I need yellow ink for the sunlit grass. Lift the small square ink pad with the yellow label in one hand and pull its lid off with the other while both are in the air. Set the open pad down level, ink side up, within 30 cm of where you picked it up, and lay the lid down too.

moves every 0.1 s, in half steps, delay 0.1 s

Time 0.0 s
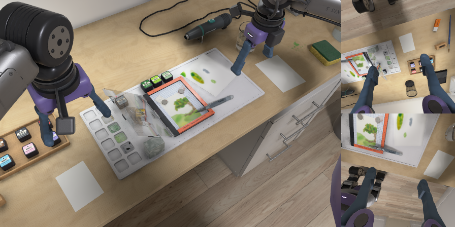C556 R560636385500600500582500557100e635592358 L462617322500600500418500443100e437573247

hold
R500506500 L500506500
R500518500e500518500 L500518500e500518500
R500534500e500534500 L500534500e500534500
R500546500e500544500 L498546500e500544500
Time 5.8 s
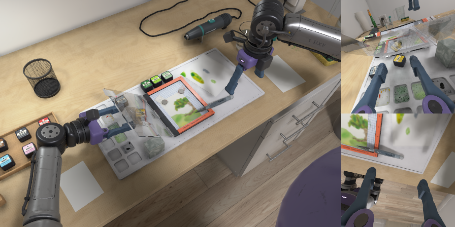C556 R560656385500600500582500557100e635612358 L478674368579527554557500418056e453645261

L526512518
L520508515
L517504512
L511502510
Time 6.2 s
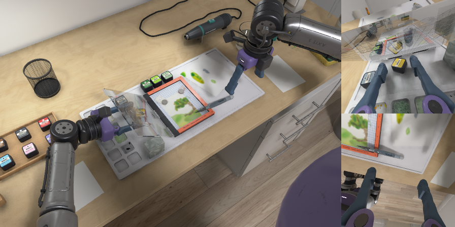C556 R560656385500600500582500557100e635612358 L483677372579528554557500418056e459645266

L505502505500500502462
L504500503
L504500503500500500500
hold
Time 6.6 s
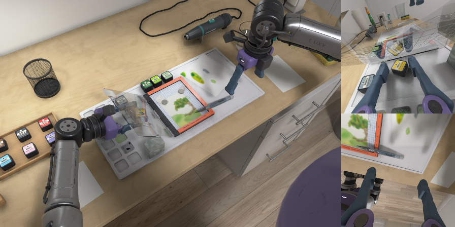C556 R560656385500600500582500557100e635612358 L485677373579528554557500418039e461645267

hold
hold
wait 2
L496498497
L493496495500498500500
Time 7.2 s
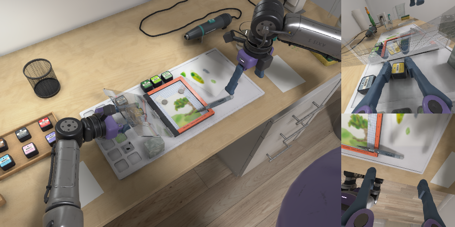C556 R560656385500600500582500557100e635612358 L485677373579528554557500418031e461645267

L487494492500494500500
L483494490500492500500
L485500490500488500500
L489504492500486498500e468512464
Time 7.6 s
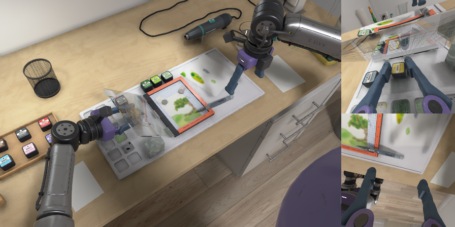C556 R560656385500600500582500557100e635612358 L482676371576529558561500421032e456646263

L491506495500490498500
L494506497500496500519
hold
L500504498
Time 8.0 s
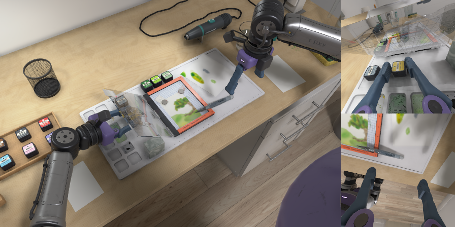C556 R560656385500600500582500557100e635612358 L481677370572528563566500425033e452648257

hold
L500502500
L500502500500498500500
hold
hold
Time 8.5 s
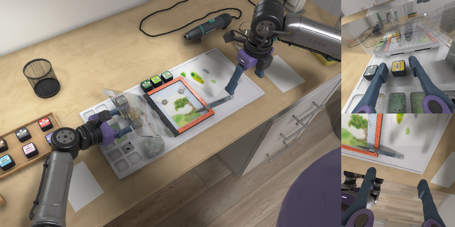C556 R560656385500600500582500557100e635612358 L481678370572529563566500425052e451648257

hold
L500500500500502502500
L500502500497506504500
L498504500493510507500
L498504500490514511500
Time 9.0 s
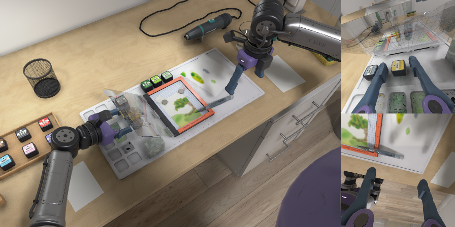C556 R560656385500600500582500557100e635612358 L481678370573531561564500423052e452647258

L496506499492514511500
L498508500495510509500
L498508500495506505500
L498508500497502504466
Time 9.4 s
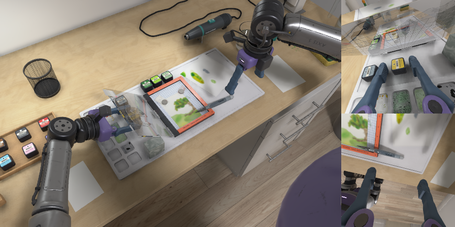C556 R560656385500600500582500557100e635612358 L480679370576539552557500418052e456642264

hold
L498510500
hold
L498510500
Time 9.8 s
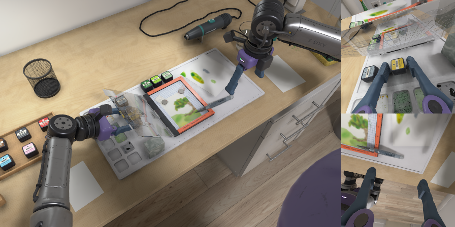C556 R561656385500600500582500557100e635612358 L480679370576541551556500417032e457642266

hold
hold
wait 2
R489498494 L496508499
R476494487498500502500 L496504497
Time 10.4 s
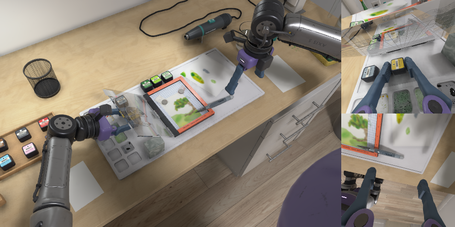C556 R561656385500600500582500557100e635612358 L480679370576540551556500417031e457642265

R453488476497500506500 L493498495
R434484467495500505460 L489490490
R419480457495500507460 L486480484
R413478454495500509460 L483474478498500502500
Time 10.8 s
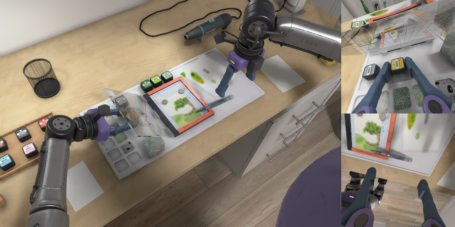C556 R551654380497600498582504557100e628612359 L479678369575541551556500417031e454642264

R412476452495500509460 L480468471496500503500
R410476452495500507484 L476466465495500505500
R410478452493500507500e427486500 L473464458497500506500
R410478452493500509500 L474464454495500507500
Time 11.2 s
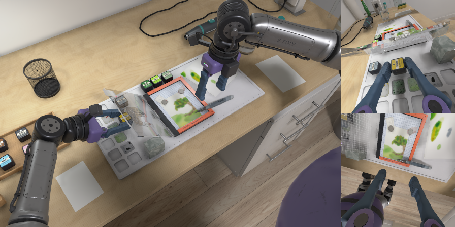C556 R531648370491599494582511556048e613610361 L475672363574545550556500417031e446639256

R411478454495500509500 L476466452495500507500e456468454
R411478454495500509500 L480466453493502509500
R410476452495500509500 L486468452493502509500
R410476452495500509500 L492470453492500511500
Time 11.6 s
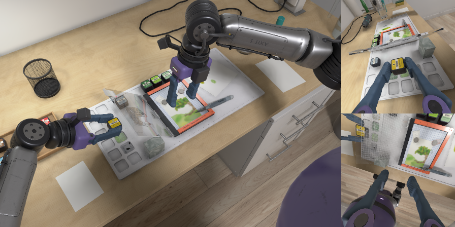C556 R511644359485598489581518556047e597608359 L469664353571551549557500418031e436633246

R411478454495500509500 L496472451490500513500
R413482454495500509500 L500474454490500513500
R421488457495500509500 L504476456490500513500
R429496460495500509500 L504478458490500513500
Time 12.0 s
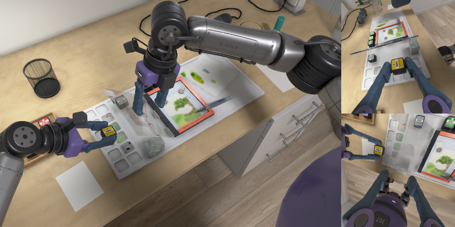C556 R491639349479597485580526555047e580606354 L468658342565561546557500418031e430626237

R444508466495500509500 L505482464492500511500
R457516472497500508500 L504486472495500507500
R474516482497500506500 L502490482495500505500
R485512490 L502494488
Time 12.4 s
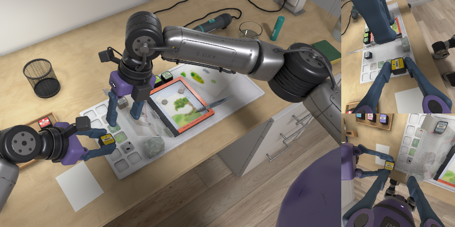C556 R478640341474595481578532554047e571607350 L469654334560568543558501418031e427620231

R494504497
R496500497
hold
R500500500 L500500500
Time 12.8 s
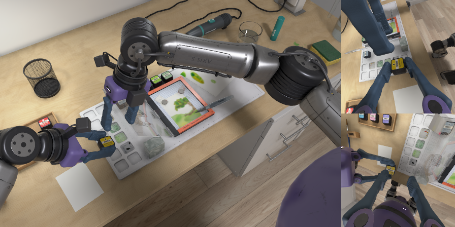C556 R476641340472594480577534554047e569608349 L469653332559569542557500418031e426619230

hold
R497502494
R490504487
R481512477
R475520473
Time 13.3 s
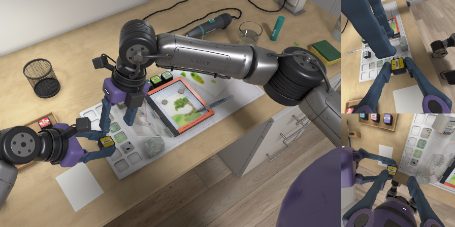C556 R475642338472594480577534554047e568608348 L469653332559569542557500418031e426619230

R477532477
R482540484
R487540490
R491532493
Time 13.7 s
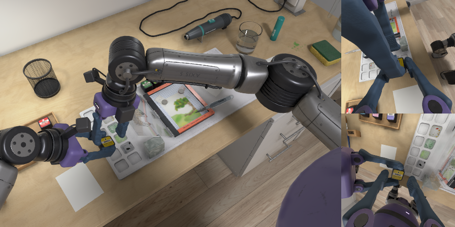C556 R470648333472594480577534554047e564611346 L469653332559569542557500418031e426619230

R493520495
R496510497
R498504500
R500502500500500500472
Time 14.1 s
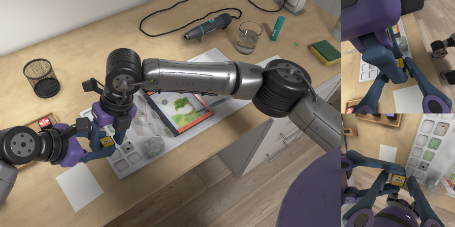C556 R469653332472594480577534554047e563614345 L469653332559569542557500418031e426619230

hold
R500502500
hold
hold
